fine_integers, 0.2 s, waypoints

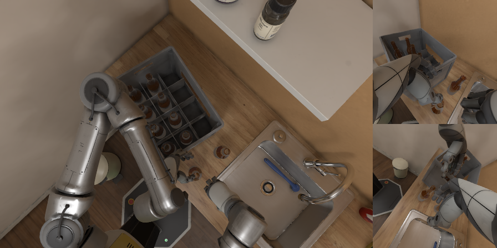R 448 -42 311, -2 -27 -96, 6 96 -27, 48, tips 13 19 134, 24 83 135, 6 83 135, -11 83 131. L 454 103 318, 39 -45 -80, -53 -82 20, 53, tips 13 -16 134, 25 -86 135, 6 -86 135, -11 -86 131. Camera 472 137 1139, 10 11 -99, 71 -70 -1
44850,-4242,31093,-1050,-30999,4299,4776,1336,1866,13384,2443,8265,13548,631,8260,13515,-1110,8310,13118,45414,10312,31845,26038,-6765,7332,5323,1296,-1616,13367,2525,-8556,13513,648,-8563,13548,-1137,-8601,13122

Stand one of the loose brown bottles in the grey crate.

44820,-4445,31098,-1073,-31112,4222,4837,1288,1885,13381,2425,8280,13562,605,8276,13571,-1109,8313,13115,42659,6121,27793,26794,-8864,8427,5416,1263,-1633,13411,2523,-8619,13555,645,-8578,13551,-1140,-8617,13124
